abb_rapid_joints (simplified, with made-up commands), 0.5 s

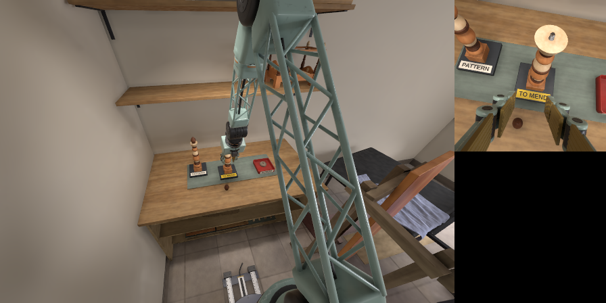R joints -1 40 123 0 -6 0, 803 13 249, 41 1 -91, 2 -100 0, 55. Torso joints 334. Base. Camera 63 191 934, 76 -17 -63, -22 -98 0
MoveAbsJ [-1.0,39.8,122.6,-0.2,-6.4,0.2], v10, fine, tool0;
g_MoveTo 55.4;
Set_torso [333.6];
Set_base [0.0,0.0,0.0];

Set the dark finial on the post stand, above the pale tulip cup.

MoveAbsJ [-2.4,47.5,112.7,0.8,14.8,-0.9], v200, fine, tool0;
